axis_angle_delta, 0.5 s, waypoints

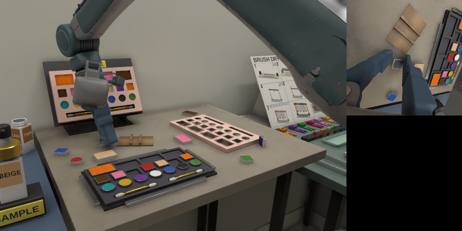R 608 -139 20, -33 -3 -94, -81 52 27, 29. Base. Camera 132 315 291, 51 -80 -31, -84 -55 2

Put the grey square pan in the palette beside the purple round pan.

position: 0.1 0.0 0.0; rotation: -0.99 -0.14 -0.01 0.4; gripper: 1.6
